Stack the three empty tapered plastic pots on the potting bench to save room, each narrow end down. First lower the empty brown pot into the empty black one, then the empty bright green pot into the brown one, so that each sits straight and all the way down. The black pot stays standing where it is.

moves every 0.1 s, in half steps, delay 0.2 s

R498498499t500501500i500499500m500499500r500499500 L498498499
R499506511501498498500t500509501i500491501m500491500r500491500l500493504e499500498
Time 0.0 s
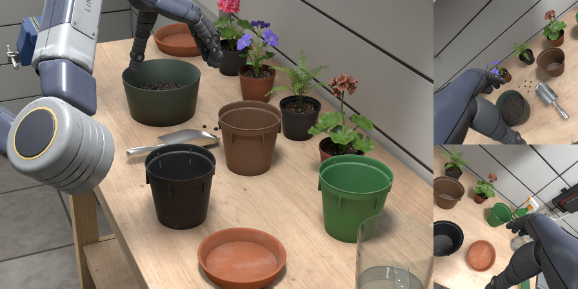C529 R482599501500600500592500539096t515488623i521606624m504606625r487607622l472604602e455593427 L446592592500600500408500461096t515512623i521394624m504394625r487393622l472396602e387588632

R505516530503494495500t500511501i500487501m500488500r500488500l500491505e498490501
R511528551504490493500t500515501i500486501m500488500r500488500l501491504e507500508 L496500501
R514538569506484492500t500513500i500488500m500488500r500488500l501490504e520520525
R516546581507482489500t500513500i500488500m500488500r500488500l500492503e525528534
R519548584507482489500t500513500i500489500m500488500r500488500l500487502e529542541
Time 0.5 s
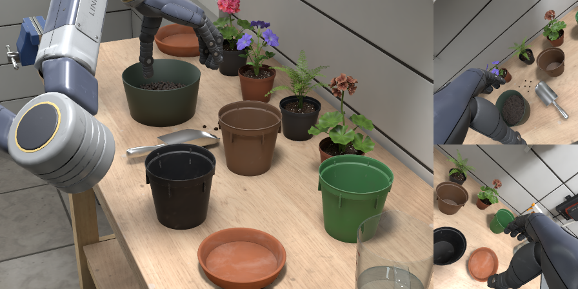C529 R484603509504600502589496545076t515501624i521591626m504594625r488594622l472595607e455593427 L445591592500600500408500461096t515512623i521394624m504394625r487393622l472396602e387588632

R519548584509482489500t500512500i500489500m500488500r500488500l500487501e529550548
R519550584509482487500t500504500i500498500m500499500r500494500l500493499
R518550582509482487500t501519497i500490499m500495499r500494500l500496499
R518548582509482487500t500502500i500497500m500495500l500498500
R518548582509482487500t500507499i500494499m500496499l500498500
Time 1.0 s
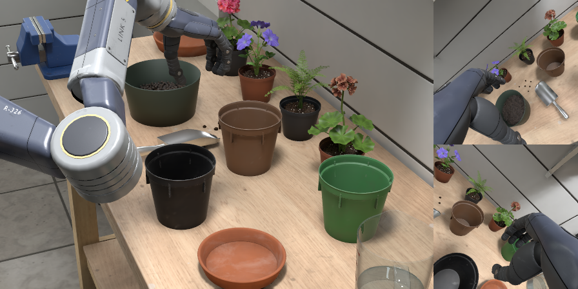C529 R490618535513598511578483560044t515519624i521577625m504580625r488577622l472579609e463605441 L446592592500600500408500461096t515512623i521394624m504394625r487393622l472396602e387588632

R518550582509482489500t502519494i500488497m500491498e510536547
R519554580507482489500t500496500i500502500m500499500e507538544
R520560575509482487500t499492502e503540537
R518566568509484487500i500508502
R517570556509484489500
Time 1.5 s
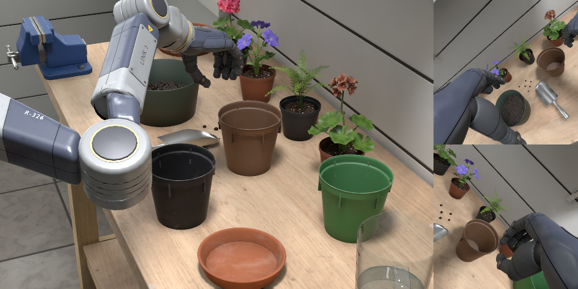C529 R496633558521596521564471571031t515526623i521571625m504573625r488575622l472577609e466616452 L445592592500600500408500461096t515512623i521394624m504394625r487393622l472396602e386588633

R513564538506488492500t500498500
R510552520505492494500
R505532509
hold
hold
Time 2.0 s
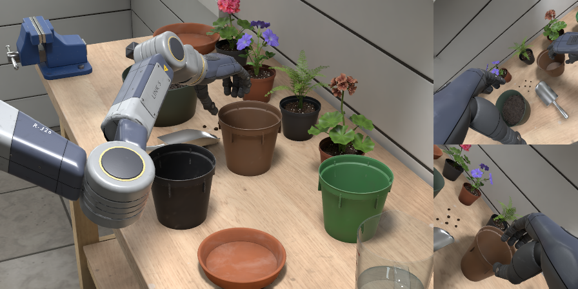C529 R499648568524593527555464575039t515520624i521574626m504574625r488575622l472577609e464625457 L445592592500600500408500461096t515512623i521394624m504394625r487393622l472396602e386588633

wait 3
R499498496
hold
hold
R498500499t500501500i500498500r500499500l500499500
R499516502t500505500i500494500m500496500r500495500l500495500
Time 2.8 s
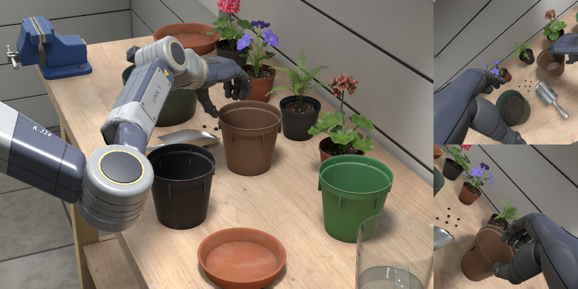C529 R500648567524593528555463575039t515520624i521574626m504574625r488575622l472577609e464626456 L445592592500600500408500461096t515512623i521394624m504394625r487393622l472396602e386588633

R502536506e496514507
R505550509t500505500i500494500m500496500r500495500l500495500e494520508
R505556511t500504500i500494500m500496500r500495500l500495500
R505550509t500504500i500494500m500496500r500495500l500495500
R502538506t500504500i500494500m500496500r500495500l500495500
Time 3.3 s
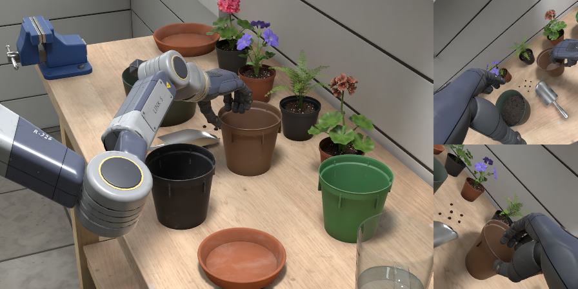C529 R501659569524593528555463575027t515525624i521566626m504569625r488569622l472570609e462631458 L445592592500600500408500461096t515512623i521394624m504394625r487393622l472396602e386588633

R499520502t500504500i500494500m500496500r500495500l500495500
Rt500505500i500494500m500496500r500495500l500495500
Ri500494500m500496500r500495500l500495500
Rt500505500i500493499m500495500r500494500l500495500
Rt500505500i500493499m500495500r500494500l500495500
